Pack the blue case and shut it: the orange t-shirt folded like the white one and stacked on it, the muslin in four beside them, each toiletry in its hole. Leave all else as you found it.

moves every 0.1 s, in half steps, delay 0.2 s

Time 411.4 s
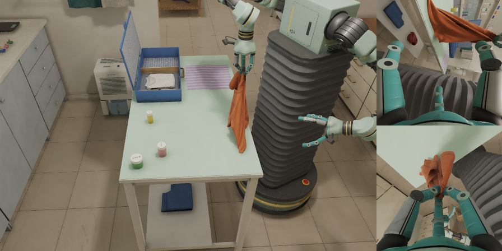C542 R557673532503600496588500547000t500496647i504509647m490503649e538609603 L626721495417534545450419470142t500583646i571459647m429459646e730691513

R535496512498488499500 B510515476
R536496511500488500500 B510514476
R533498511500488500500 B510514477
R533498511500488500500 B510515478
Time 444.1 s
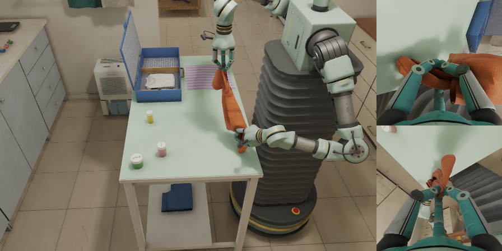C542 R532664524503600496588500548000t500496647i503509647m490504649e539601597 L554736496451560563429431510000t500505647i506497648m491493648e653705446

R458578563 L511490493480500483500
R463586559 L512490491480500483500
R465590556 L512490491480500483500
R468594551 L513490494479500485500
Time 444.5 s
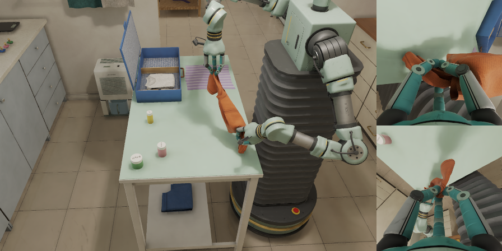C542 R525676535503600496588500548000t500496647i503509647m490504649e535609606 L556736495456571556423439518000t500505647i506497648m491493648e648702441

R471598546 L512488496479500485500
R474598542 L508488498479500485500
R476600539 L506488499480500483500
R479598534 L504488500480500483500
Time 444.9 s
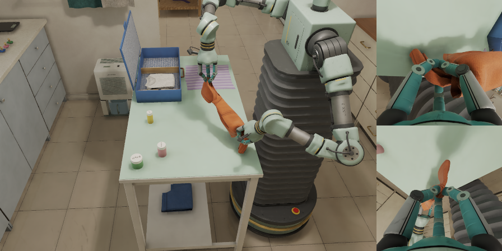C542 R519691543503600496588500548001t500496647i503509647m490503649e533619613 L557736494463580547418448524000t500505647i506497648m491493648e642699437

R482598529 L503488502482502484500
R486596522 L505488503481502486500
R491594518 L504488500482502487500
R494590513 L504486500482500487500
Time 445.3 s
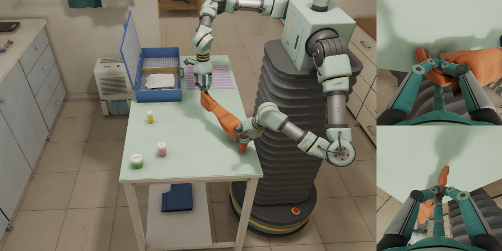C542 R515708548503600496588499548001t500496647i503509647m490503649e532630616 L557735494470588538414459529000t500505647i506498648m491493648e633697434

R498584511 L504486500485500486500
R500578507 L505486503485500486500
R502572504 L503486502486502489500
R503564502 L504486500487502490500e447480491
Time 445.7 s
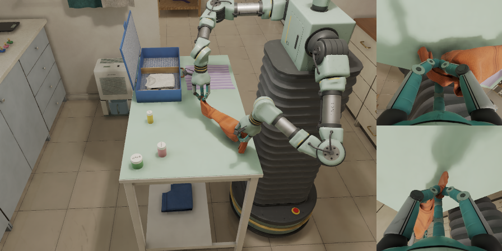C542 R513723550503600496588499548001t500496647i503509647m490503649e532640616 L557735494477593529411468532000t500505647i506498648m491494648e624696433

R504556500 L504486500489502491500e450474485
R504536500 L506488499493500493500e461476487
R504518500
hold
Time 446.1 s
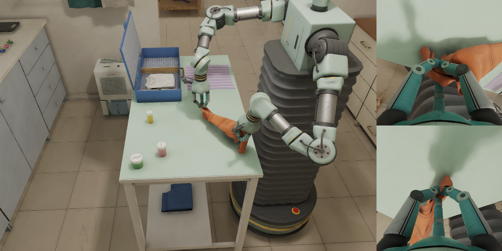C542 R513734550503600495588499548001t500496647i503509646m489503649e533647614 L557735494482596522409475534000t500505647i506498648m491494648e616694432

hold
hold
hold
hold
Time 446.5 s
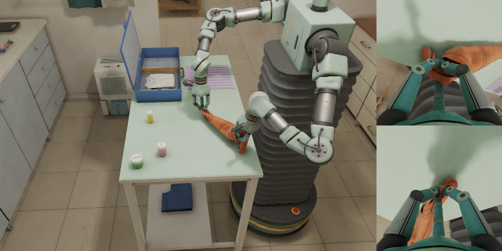C542 R514737550503600495588500548001t500496647i503509646m489503649e533649614 L557735493484597520409477534000t500505647i506498648m491494648e614692431

hold
hold
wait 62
Le487484490
Le480466478
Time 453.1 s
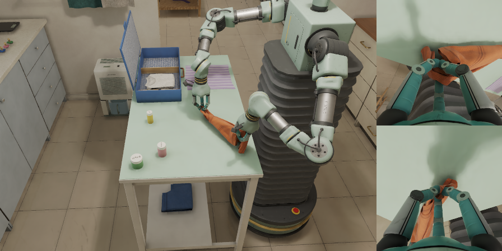C542 R514737550503600495588500548001t500496647i502509646m489503649e533649614 L557735493484597520409477534000t500505647i506498648m491494649e614692431

Le472450469
Le467440465
Le465436466
Le465436469
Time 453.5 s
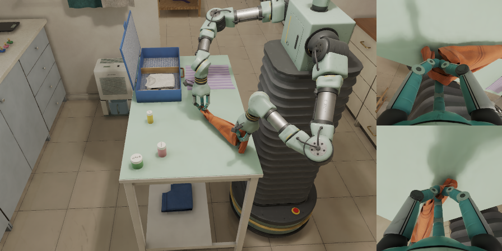C542 R514737550503600495588500548001t500496647i502509646m489503649e533649614 L557735493484597520409477535000t500505647i506498648m491494649e612689429

Le465436473
Le465438476
Le466440479
Le467442482
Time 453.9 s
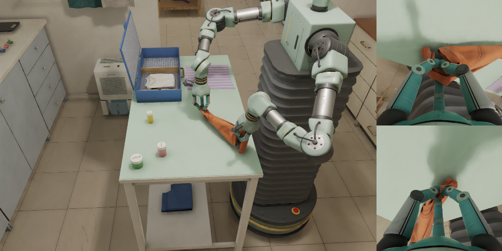C542 R514737550503600496588500548001t500496647i502509646m489503649e533649614 L557735494483597520409477535000t500505647i506498648m491494649e607679424

Le467442484
Le467444489
Le470448491
L507488500
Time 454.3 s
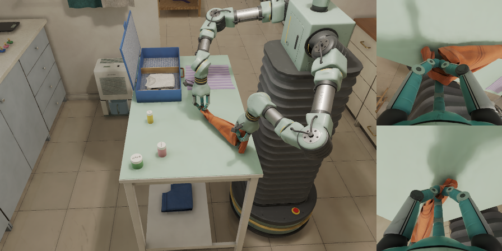C542 R514737550503600496588500548001t500496647i502509646m489503649e533649614 L557735494483596520409477535000t500505647i506498648m491494649e602671421

hold
hold
hold
hold
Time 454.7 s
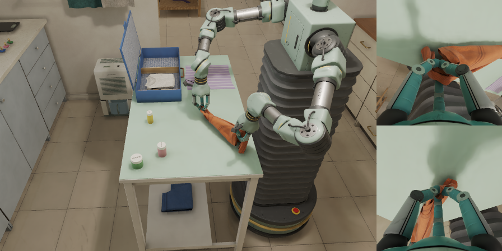C542 R514737550503600495588500548001t500496647i502509646m489503649e533649614 L557735493483596520409477535000t500505647i506498648m491494649e599665420

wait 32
R500496504 L506484501
R499494506 L506480501
L506478501
R499494506
hold
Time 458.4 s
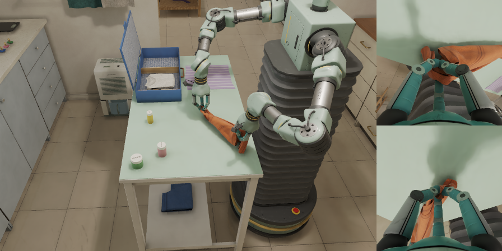C542 R514737550503600495588500548001t500496647i502509646m489503649e533649614 L557734493484596520409477534000t500505647i506498648m491494649e598665420

hold
hold
L507486500
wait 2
R500494504 L507480500
R499494506 L507476500
hold
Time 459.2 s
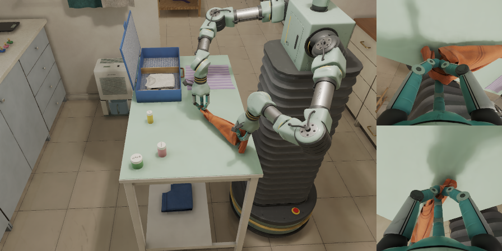C542 R513737550503600495588500548001t500496647i502509646m489503649e533649614 L557734494483596521409477534000t500505647i506498648m491494649e598665420

hold
hold
R501496506
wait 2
R500494507 L507476500
R497494508 L507472500
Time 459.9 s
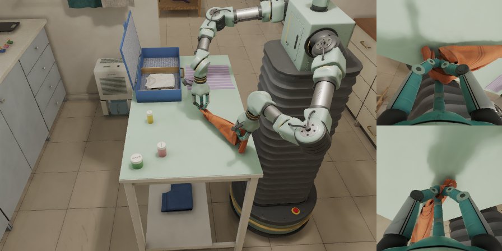C542 R513736550503600495588500548001t500496647i502509646m489503649e533649614 L557733493483596521409477534000t500505647i506498648m491494649e598664420

R497494508
hold
hold
hold
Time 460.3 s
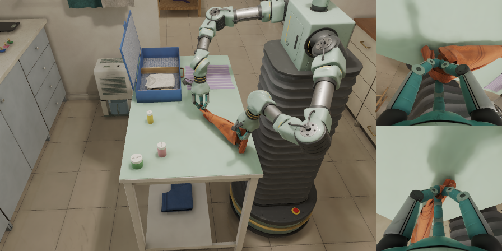C542 R513736550503600495588499548001t500496647i502509646m489503649e533648615 L557733493483596520409477534000t500505647i506498648m491494649e598664420

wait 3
R500494507 L507474500
R499494509 L507470500
hold
R499494509 L509472501
Ri469474465
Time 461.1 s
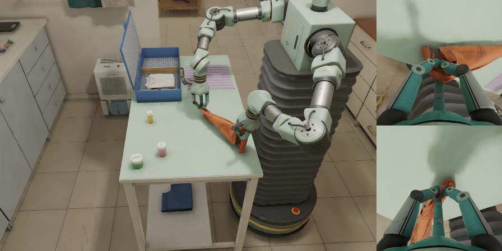C542 R513735551503600495588500548001t500496647i502509646m489503649e533648615 L557732493483596521409477534000t500505647i506498648m490494649e598664420

hold
hold
hold
hold
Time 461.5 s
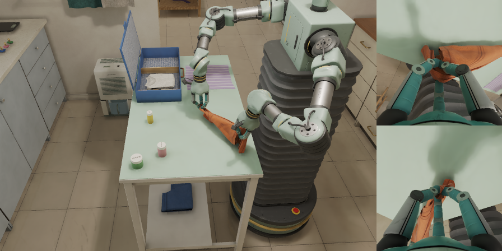C542 R513735551503600495588499548001t500496647i502509646m489503649e533648615 L557732494483596520409477534000t500505647i506498648m490494649e598664420

hold
hold
hold
hold
hold
hold
hold
hold
Lm541524459
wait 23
L508472498
R500494507 L508468498
hold
L507470500
hold
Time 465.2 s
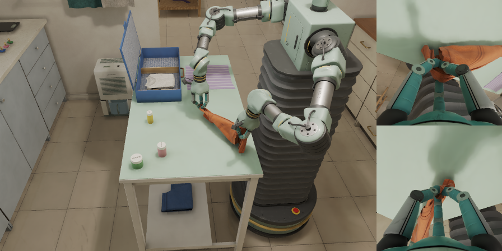C542 R513735551503600495588499548001t500496647i502509646m489503649e533648616 L557731494484596520409477534000t500505647i506498648m490494649e598663420

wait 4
R497496508 L510468499
R497494508 L510464499
hold
hold
hold
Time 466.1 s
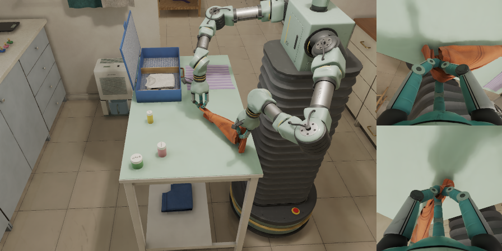C542 R512735551503600495588499548001t500496647i502509646m489503649e533647616 L557730494484596520409477534000t500505647i506498649m490494650e598663420

hold
R499494509 L507466500
R498494511 L507462500
hold
hold
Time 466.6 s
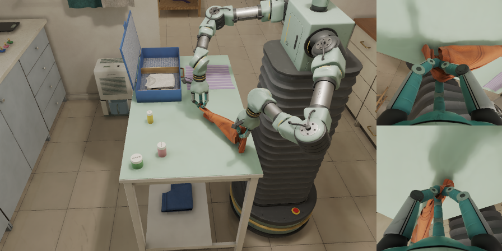C542 R512734551503600495588499548001t500496647i502509646m489503649e533647616 L557730494484597520409477534000t500505647i506498649m490494650e598663420

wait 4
R499494509 L510462499
R498494511 L508458498
hold
hold
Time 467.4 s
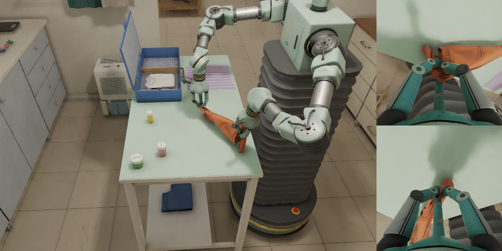C542 R512734551504600495588499548001t500496647i502509646m489503649e533647616 L557729494484597520409477534000t500505647i506498648m489494650e598663420

L509464501
hold
hold
hold
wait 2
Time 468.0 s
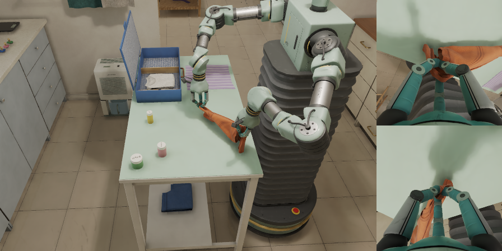C542 R512733551504600495588499548001t500496647i502509646m489502649e533647616 L557728494484597520409478534000t500505647i506498648m489494650e597662420

hold
R498494511 L508460498
L508458498
L508456498
hold
R500496512 Lm543524457
hold
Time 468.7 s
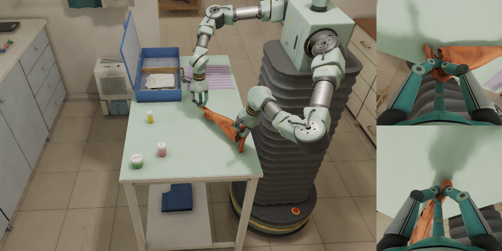C542 R512733551504600495588499548001t500496647i502509646m489502649e533646616 L557728494484597520409477534000t500505647i506498648m488494650e597662419

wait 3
R498496511 L509460501
R497496512 L509458501
L509456501
R497496512
R498496511 L510460499
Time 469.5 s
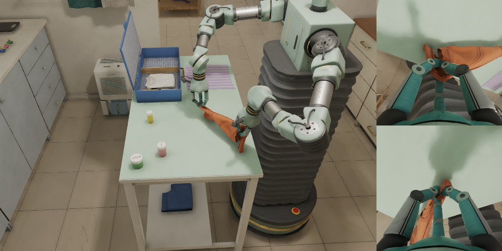C542 R512733551504600495587499548001t500496647i502509646m489502649e533646617 L557727494484597520409478534000t500505647i506498648m488494651e597662419

hold
hold
hold
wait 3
L509460501
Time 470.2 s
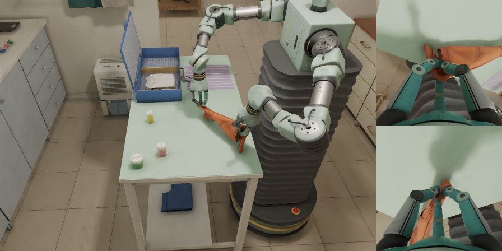C542 R512732551504600495587499548001t500496647i502509646m489502649e533646617 L557727494484597520409478534001t500505647i506498648m487494651e597661419

R497496512 L509456501
hold
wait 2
Lm545524455
hold
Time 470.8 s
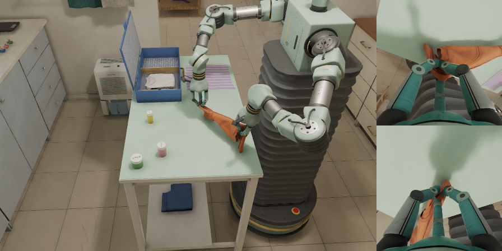C542 R512732551504600495587499548001t500496647i502509646m489502649e533646617 L557726494484597520409478534001t500505647i505498648m486494651e597661419

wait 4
R500496512 L508460498
L507456500
R497494512
R497496512 L509458501
hold
hold
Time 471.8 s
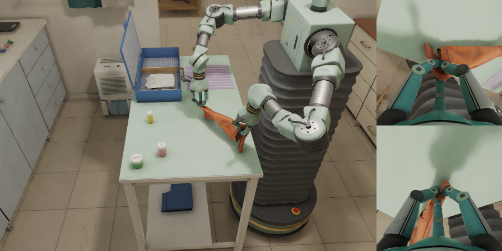C542 R512732551504600495587499549001t500496647i502509646m489502649e533646617 L557725494484597520409478534001t500505647i505498648m486495651e597661419

hold
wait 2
L509472501
R500500512 L509484501
R501502510 L510494499
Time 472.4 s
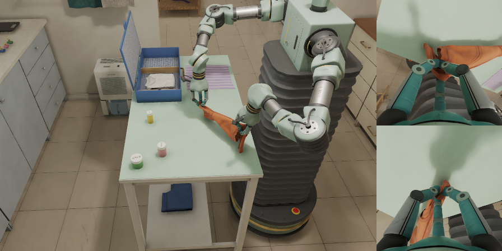C542 R512732551504600495587499548001t500496647i502509646m489502649e533645617 L557725494484597520409478534001t500505647i505498648m486495651e597661419

L508500498
R500504507 L508506498i461522459
L507514497
R499504506 L507518497
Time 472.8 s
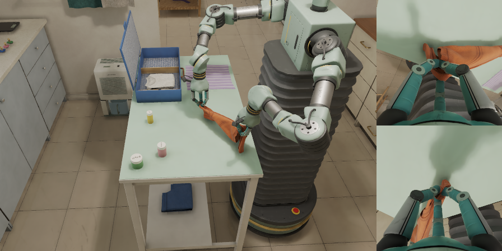C542 R512732552503600495588500548001t500496647i502509646m489502649e533646617 L557728494483597520409477535001t500505647i505498648m486495651e597662420

R497502505 L507522497
L508516498
Lm545523456
R499498506
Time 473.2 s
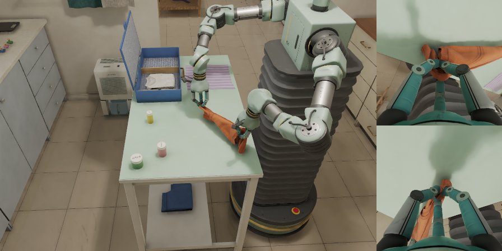C542 R512733552503600495588500548001t500496647i502509646m489502649e533646616 L557731494483597520409477535001t500505647i505498648m486495651e598663420

hold
R499498506
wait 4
R501496503 L506496499504474493500e500498500
R502494501 L506496499508448486500
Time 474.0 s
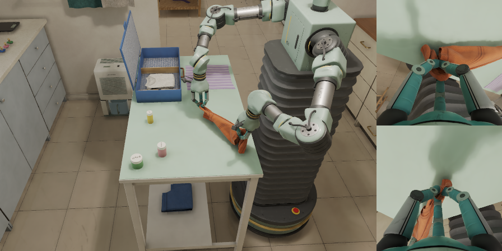C542 R512733552503600495588500548001t500496647i502509646m489502649e533647616 L557732494483596520409477535001t500505647i505498648m486495651e598664420

R506492499 L506496499512426484500
R506492499 L507498500513418482500m545523456
R507492497 L507498500514414481500
R507492497 L507498500514414481500
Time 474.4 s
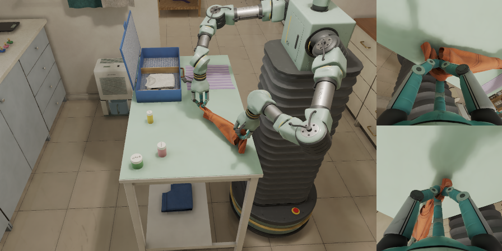C542 R513733551503600495588500548001t500496647i502509646m489502649e533646616 L557732494484597520402482508001t500505647i505498648m487494651e599665420

R507492497 L504496500514414481500
R507494497 L504496500513418482500
L504496500510440487500
R502496501
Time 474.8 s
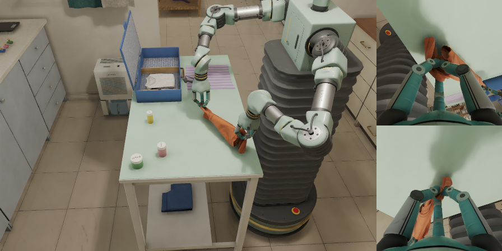C542 R514732550503600495588500548000t500496647i502509646m489502649e533646615 L558732494484597520408493461001t500505647i506499648m488492651e601668421

R501496503 L504496500502486497500
L506496501
hold
hold
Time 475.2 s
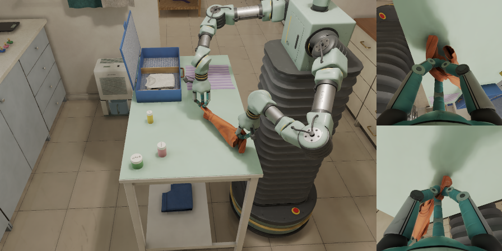C542 R514732549503600495588500548000t500496647i502509646m489502649e533646614 L557732493484597520418498443001t500505647i506499648m489491651e602670421

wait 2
R503496502 L506496501506472494500e501498498
R504494500 L504496500510446487500
L506496499513424482500
R504492498 L506496499514416481500
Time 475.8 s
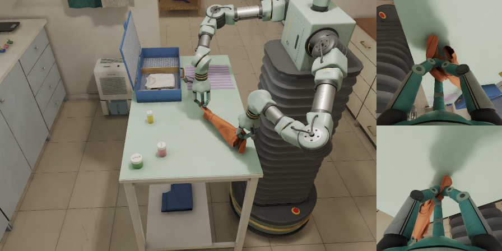C542 R514732549503600495588500548000t500496647i502509646m489502649e533646614 L557732494484597520420499441001t500505647i506499648m489491651e602670421

R506492499 L506496501514414481500
R506492499 L506496501514414481500
R506492499 L506496501514414481500
L503496502513418482500m540530457
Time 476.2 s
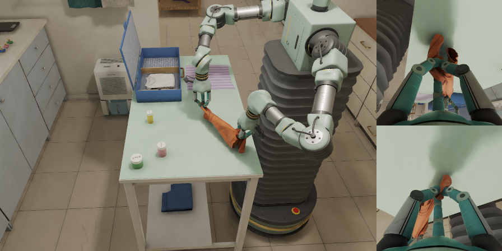C542 R515731548503600495588500548000t500496647i502509646m489502649e533645614 L558732493484597520452510413002t500505647i507500648m491489650e603672421

R504494500 L504496500510440487500
hold
hold
L505494503501494498500m536532459
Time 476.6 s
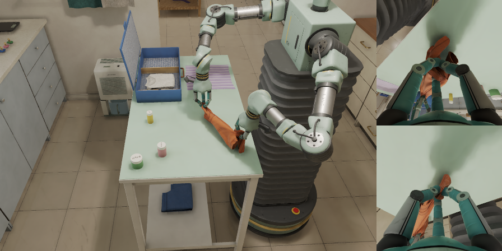C542 R515730548503600495588500548000t500496647i502509646m489502649e532645614 L558732493484597520495520402002t500505647i507500648m495486649e605676423

hold
L503494502
hold
hold
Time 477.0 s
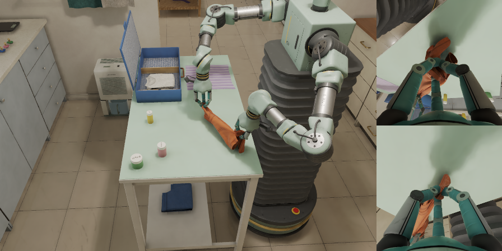C542 R516730548503600495588500548000t500496647i502509646m489502649e532645614 L558732493484597520502521402003t500505647i507501648m496485649e605677423

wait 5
R501496503 L505496503506474494500
R503494502 L505496503509446489500
R504494500 L506496501512424484500m535533459
R506492499 L506494501513416482500m532534461e511522509
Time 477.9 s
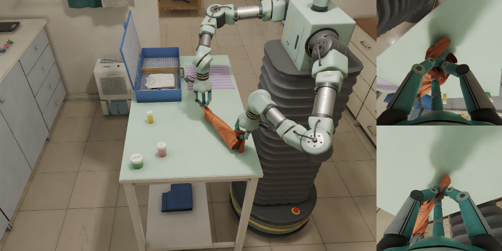C542 R515730548503600495588500548000t500496647i502509646m489502649e532645614 L558732493484597520504521402003t500505647i507501648m496485649e606677423

R506492499 L504494500516414482500m530534462
R504492498 L503494502516414482500m529534463
R506492499 L503496502516414482500
R506492499 L503494502515418483500
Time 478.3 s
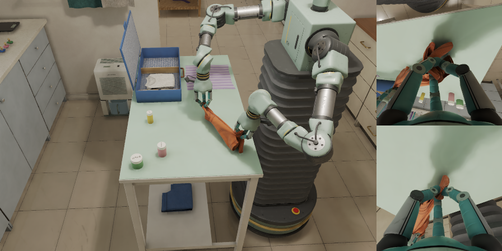C542 R516729547503600495588500548000t500496647i502509646m489502649e532644613 L558732493484597520546525415004t500505647i508502648m502484646e607681425

L503494502510440487500
L505494503507464493500
hold
hold
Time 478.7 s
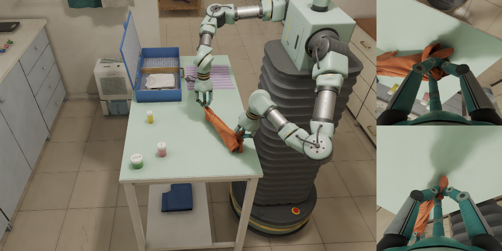C542 R517729546503600495588500548000t500496647i502509646m489502649e532644613 L558733493484597520580525445005t500505647i508502648m505483645e610685427

hold
hold
hold
hold
hold
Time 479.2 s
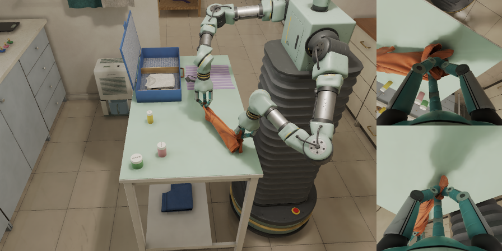C542 R517729546503600495588500548000t500496647i502509646m489502649e532644613 L558733493484597520584524451005t500505647i508502648m505483645e610686427

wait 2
R500494504 L504492500508500505500
R499490506 L504488500518500513500
R499486506 L507486500524500518500e574502487
R500484507 L507486500527500521500e586510495
R500482507 L506484501528500522500e592518503
R499484509 L504484500528500522500e594524512
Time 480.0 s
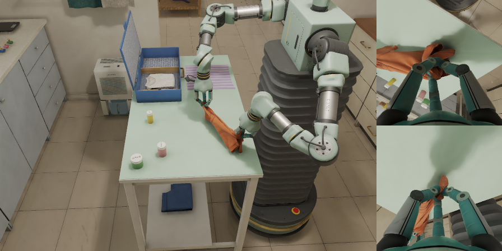C542 R516728546503600495588500548000t500496647i502509646m489502649e532643613 L558732493479594526582531453005t500505647i508502648m505483645e616686426

R499484509 L504482500528500522500e593528520
R499484509 L504482500528498522500m525534465e592534529
R499484509 L504480500528498522500e588534536
R499484506 L504480500528498522500e579528535
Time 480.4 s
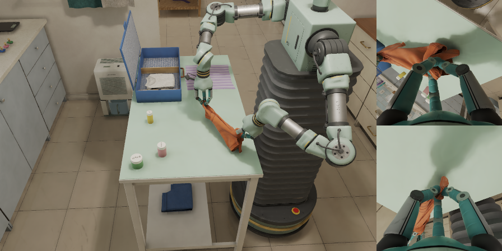C542 R516726547503600495588500548000t500496647i502509646m489502649e532642614 L558731493470587540578547458005t500505647i508502648m506484645e631689427

hold
R501490506
L502482504507500507500
hold
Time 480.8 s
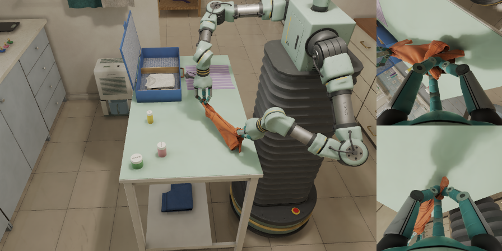C542 R516724547503600495588500548000t500496647i502509646m489502649e532641614 L558731493461577550573559465004t500505647i508503648m505485645e643694432

hold
hold
R501496506
hold
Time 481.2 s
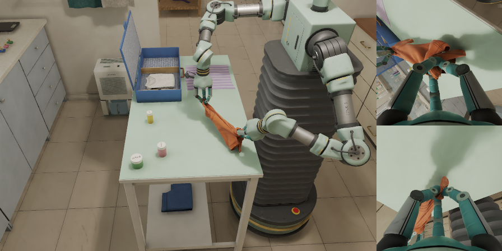C542 R516724547503600495588500548000t500496647i502509646m489502649e532640614 L558731493460576552571561466004t500505647i508504648m505485645e645694433

R499492506 L504476505
R497486508 L504468505
R496482510 L504464505
R499486509
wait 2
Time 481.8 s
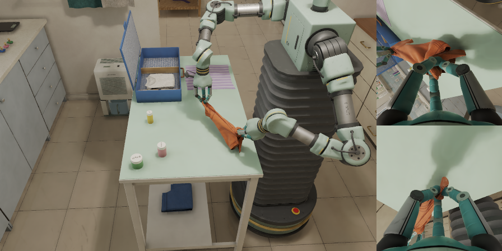C542 R515722547503600495588500548000t500496647i502509646m489502649e532640615 L558730493460576552572561466004t500506647i508504648m505486645e645694432

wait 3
R499488509 L504468505
R498482511 L504460505
L504460505
hold
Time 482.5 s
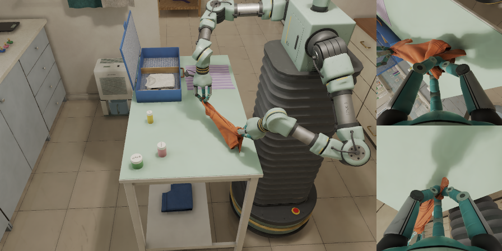C542 R515722547503600495588500548000t500496647i502509646m489502649e532639615 L558729493460576551572561466004t500506647i509505648m505487645e644694432

hold
R503494507
L504474505i457509462m521528469
Lt500472478i461501468m512523479
